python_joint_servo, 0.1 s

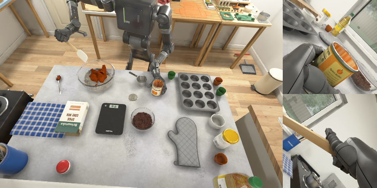R joints 67 95 -91 127 -46 -39 109, 464 -393 230, 83 -15 -54, 55 27 79, 0, tips 65 98 76, 23 44 58, 5 45 53, -13 42 47, -28 38 45. L joints -17 14 -4 114 -65 -41 159, 442 334 55, 98 -11 -14, -12 -99 -5, 94, tips 15 8 124, 21 -101 125, 4 -102 126, -13 -102 122, -28 -101 104. Torso joints 382. Base. Camera 1067 416 865, -55 -17 -82, -35 94 4
right.servo_j([1.169, 1.654, -1.591, 2.223, -0.795, -0.685, 1.906])
right.gripper.move(0.000)
right.move_thumb(0.065, 0.098, 0.076)
right.move_index(0.023, 0.044, 0.058)
right.move_middle(0.005, 0.045, 0.053)
right.move_ring(-0.013, 0.042, 0.047)
right.move_little(-0.028, 0.038, 0.045)
left.servo_j([-0.294, 0.241, -0.073, 1.985, -1.126, -0.715, 2.784])
left.gripper.move(0.094)
left.move_thumb(0.015, 0.008, 0.124)
left.move_index(0.021, -0.101, 0.125)
left.move_middle(0.004, -0.102, 0.126)
left.move_ring(-0.013, -0.102, 0.122)
left.move_little(-0.028, -0.101, 0.104)
torso.move(0.382)
base.move(0.000, 0.000, 0.000)

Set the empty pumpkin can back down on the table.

right.servo_j([1.169, 1.654, -1.590, 2.223, -0.794, -0.685, 1.907])
right.move_thumb(0.064, 0.095, 0.079)
right.move_index(0.023, 0.045, 0.056)
right.move_middle(0.006, 0.047, 0.053)
right.move_ring(-0.012, 0.043, 0.047)
left.move_index(0.021, -0.102, 0.125)
left.move_middle(0.004, -0.103, 0.126)
left.move_ring(-0.013, -0.102, 0.121)
